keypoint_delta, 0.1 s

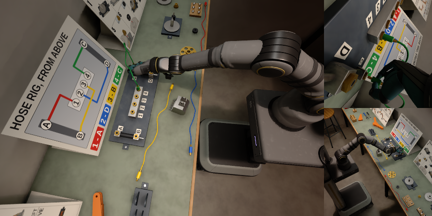R -122 588 450, -55 44 71, -80 -5 -59, 3, tips 16 27 91, 16 47 92, 6 38 53. Base. Camera 1476, 1 92 38, 100 -1 0

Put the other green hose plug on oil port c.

R501500501496501496503501501t501506498i501495497m500500500
